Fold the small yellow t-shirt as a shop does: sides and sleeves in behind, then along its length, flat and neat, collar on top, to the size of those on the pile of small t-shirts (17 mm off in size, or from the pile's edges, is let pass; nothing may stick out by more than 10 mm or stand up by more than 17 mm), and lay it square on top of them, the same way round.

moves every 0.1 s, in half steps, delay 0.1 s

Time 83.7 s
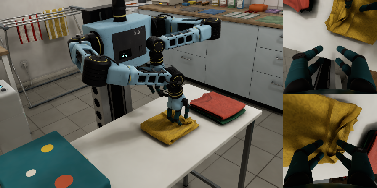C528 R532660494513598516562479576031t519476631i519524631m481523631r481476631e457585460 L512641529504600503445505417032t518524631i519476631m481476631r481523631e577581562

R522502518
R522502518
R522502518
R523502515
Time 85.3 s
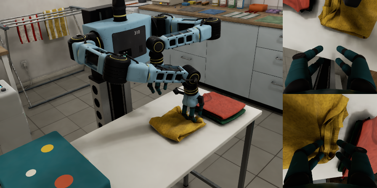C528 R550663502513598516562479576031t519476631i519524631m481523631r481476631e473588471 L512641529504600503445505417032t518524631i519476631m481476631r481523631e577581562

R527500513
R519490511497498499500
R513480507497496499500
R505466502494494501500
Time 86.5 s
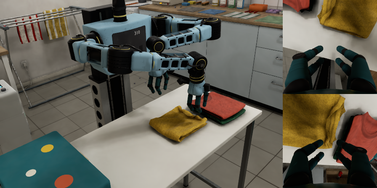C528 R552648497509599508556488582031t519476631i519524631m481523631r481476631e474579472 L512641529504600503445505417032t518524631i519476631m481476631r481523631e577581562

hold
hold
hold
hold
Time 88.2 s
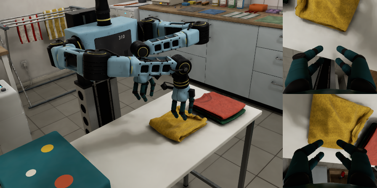C528 R535646481508599507555490583031t519476631i519524631m481523631r481476631e457579457 L496641515504600503445505417032t518524631i519476631m481476631r481523631e560581548

hold
hold
hold
hold
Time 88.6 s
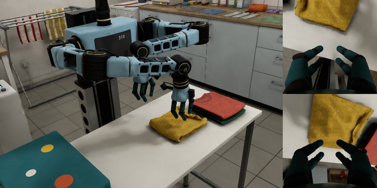C528 R534646480508599507555490583031t519476631i519524631m481523631r481476631e456579457 L495641515504600503445505417032t518524631i519476631m481476631r481523631e560581548

R494498492505500497500t500493500i500506500m500507500r500494500 L497500490507500496500t500506500i500494500m500493500r500507500
R486498480512500492500 L494502479513500491500
R479498472517498489500 L490504467519498488500m500494500
R476498465519498488500r500497500 L489504461519498488500
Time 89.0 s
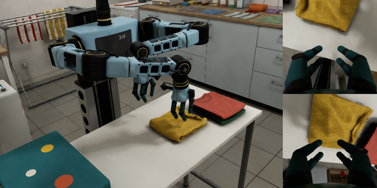C528 R533646479510599510555486583041t519471631i519528631m481528631r481472631e453580454 L495641513507599508445510417041t518529632i519472631m481471631r481528631e557581543

R475498464519498488500 L490506458519498488500m500499500
R476500463520498490500 L492508457519498488500
R477502464520498490500 L492510457519498488500
R477504464519498488500 L492512457520500486500
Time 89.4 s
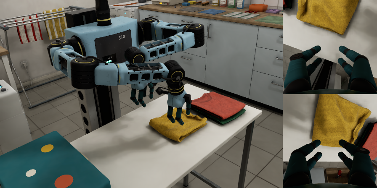C528 R529646473516596521552474581044t519470631i519530631m481530631r481470631e445583448 L494643506513597519447523418044t518530631i519470631m481470631r481530631e549582535

R477506464519498488500 L493514459520500486500e442492453
R477510464519498488500 L493516459518500486500e442484457
R479512468519498488500e463526485 L496520462519498488500e441490458
R483516471520498490500e468526490 L497522463519498488500e442504462
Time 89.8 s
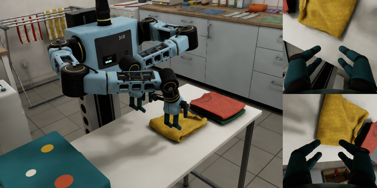C528 R526647467522592532549462578044t519470631i519530631m481530631r481470631e437588445 L493645499520593531450537422044t518530631i519470631m481470631r481530631e540580527

R487516475520498490500 L499524467519498488500
R489520479520500490500 L500526473518498486500
R491522482519500488500 L503528479518500486500
R493526486519500488500 L503530483518500486500
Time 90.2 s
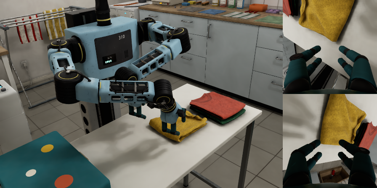C528 R524650463527587542546450573044t519470631i519530631m481530631r481470631e433592444 L493649494526587542454549426044t518530631i519470631m481470631r481530631e531583522

R497528490519498488500 L505532488519500488500
R499530494519498488500 L506532490519498488500
R501528497519498488500 L507532496519498488500
R503528501517500489500 L506530499516500487500
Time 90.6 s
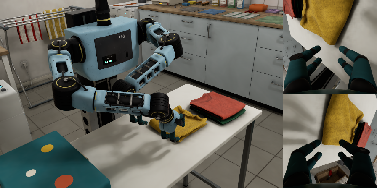C528 R524655461532579553541438567044t519470631i519530631m481530631r481470631e431598445 L494655491532579553459562433044t518530631i519470631m481470631r481530631e522588519

R504528503512500492500 L506528504512500492500
R505526506 L507526505
R506524508 L508524507
R508520507 L508522507
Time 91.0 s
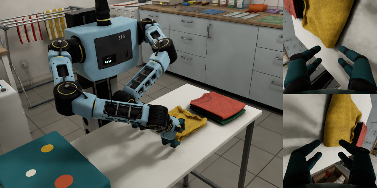C528 R524659461535575557539433564044t519470631i519530631m481530631r481470631e432602446 L495659491534574557461567437044t518530631i519470631m481470631r481530631e518592518

R505514506500500500500
L502506504
hold
hold
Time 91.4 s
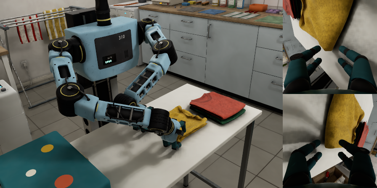C528 R525661462535574557539433563044t519470631i519530631m481530631r481470631e433603446 L496661492534574557461567437044t518530631i519470631m481470631r481530631e519593519

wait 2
R502498504 L502498504
L503498505
hold
R502498504
hold
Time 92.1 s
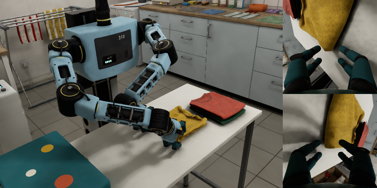C528 R526661462535574557539433563044t519470631i519530631m481530631r481470631e433603446 L496661492534575557461567436044t518530631i519470631m481470631r481530631e519593519

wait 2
R500500504t500505500i500495500m500495500r500505500 L502502504t500494500i500505500m500505500r500495500
R500502504 L502504504
R498506505t500505500i500495500r500505500 L500506504m500505500r500495500
R498506505t500503499i500495499m500495499r500505499 L500506504t500496499i500505499m500505499r500495499
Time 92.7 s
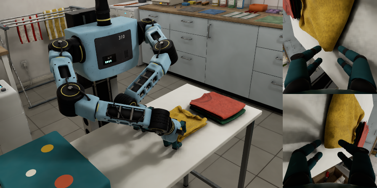C528 R526661462535574557539433563037t519473631i519526631m481527631r481474631e433604447 L496662492534575557461567436035t518525632i519473631m481473631r481527631e519593519

R500508504t500513496i500480494m500480494r500520494 L501508506t500488496i500517495m500517495r500483495
R500508504t500505499i500493499m500493499r500507499 L501508506t501500500i500502500m500501500r500499500
R501508506t500512497i500482494m500483495r500518494 L501508506t500503501i500498501r500502501
Rt500494502i500509503m500509503r500491503 L500506504t500506502
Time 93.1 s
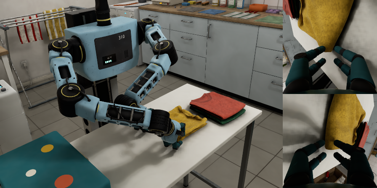C528 R526663463535574557539433563016t519482629i519514629m481515628r481486629e433604447 L496663493534574557461567436021t519519630i519482629m481482629r481518630e519594519

hold
hold
R499500503
Ri500503500
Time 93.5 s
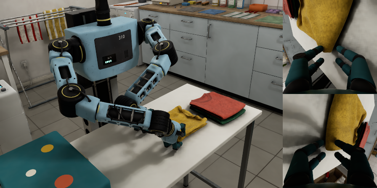C528 R526663463535574557539433563029t519477631i519522631m481522631r481478631e433605447 L496664493534574557461567436031t518523631i519477631m481476631r481523631e519594519

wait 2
R503502505t500504500i500495500m500495500r500505500 L503502505t500495500i500505500m500505500r500495500
R505504509i500495500 L505506509
R505506511t500504500m500495500r500506500 L508508512t500494500r500495500
R505506511t500504500i500495500m500495500r500506500 L508506512t500494500i500505500m500505500r500495500
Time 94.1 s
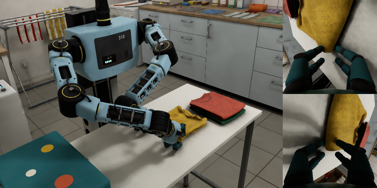C528 R526664463535574557539433563024t519480631i519520631m481520631r481481631e434605447 L496664493534575557461567436023t518519631i519480631m481480631r481520631e520594519

R505506511t500504500i500495500m500495500r500506500 L507504510t500494500i500505500m500504500r500495500
R505504509t500504500i500495500m500495500r500506500 L505504509t500494500m500504500r500495500
R504504507t500504500i500495500m500495500r500506500 Lt500494500i500505500m500504500r500495500
R503502505t500504500i500495500m500495500r500506500 L501502506t500494500i500505500m500504500r500495500
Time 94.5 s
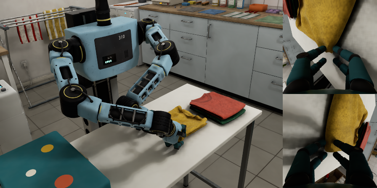C528 R527665465535574557539433564015t519484631i519515631m481515631r481487631e435606448 L498665495534575557461567436012t518513631i519484631m481484631r481515631e521594520

Rt500504500i500495500m500495500r500506500 Lt500494500i500505500m500504500r500495500
Rt500505500i500495500m500495500r500506500 L502500504t500494500i500505500m500504500r500495500
Rt500505500i500494500m500495500r500506500 L502500504t500494499i500505500m500504500r500495500
Rt500505500i500494500m500495500r500506500 Lt500493499i500506499m500504500r500495500
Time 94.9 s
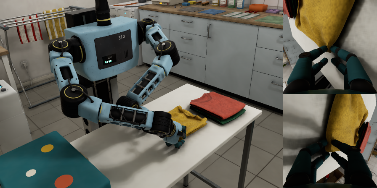C528 R527666465535574557539433563006t519489631i519511632m481509631r481494632e435606448 L498666495534575557461567436004t518507632i519487632m481489631r481509631e522594520

Rt500506500i500493500m500495500r500506500 Lt500493499i500508499m500504500r500495500
Rt500507499i500492498m500494499r500505499 Lt500498499i500503499m500504500r500495500
Rt500503499i500496498m500493499 Lm500505500r500494499
Rt500504498i500493497m500495498r500506498 Lt500494498i500507498m500502500r500497499
